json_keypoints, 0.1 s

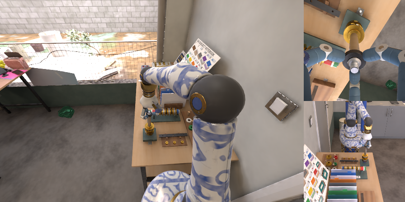R 475 139 214, 0 1 -100, 9 100 1, 30, tips 0 -24 131, 21 11 132, -18 11 131. Base. Camera 22 147 735, 74 -4 -68, -5 -100 0
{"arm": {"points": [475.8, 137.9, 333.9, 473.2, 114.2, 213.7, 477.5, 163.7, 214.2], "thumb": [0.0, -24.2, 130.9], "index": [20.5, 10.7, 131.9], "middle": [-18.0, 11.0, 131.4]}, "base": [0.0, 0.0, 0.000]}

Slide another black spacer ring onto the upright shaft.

{"arm": {"points": [482.2, 131.7, 332.7, 480.4, 115.3, 212.6, 483.5, 150.2, 212.9], "thumb": [0.0, -23.2, 130.9], "index": [19.5, 9.7, 131.9], "middle": [-17.0, 10.0, 131.4]}, "base": [0.1, -0.1, 0.000]}
